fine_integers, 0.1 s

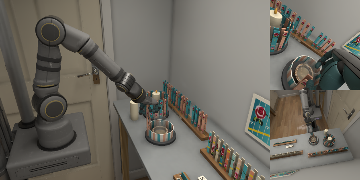R 457 10 126, 3 16 -99, 99 -15 0, 20, tips 14 15 91, 14 59 91, 5 37 58. Base. Camera 155 -752 634, 27 86 -43, 95 -31 -2
45656,1040,12563,-22991,-19776,-1905,2027,1369,1545,9053,1404,5938,9143,519,3726,5819,0,0,0

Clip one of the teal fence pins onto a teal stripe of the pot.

48240,705,15056,-22921,-20055,-1515,1583,1421,1959,9028,1394,5930,9155,519,3626,6219,-12,12,1
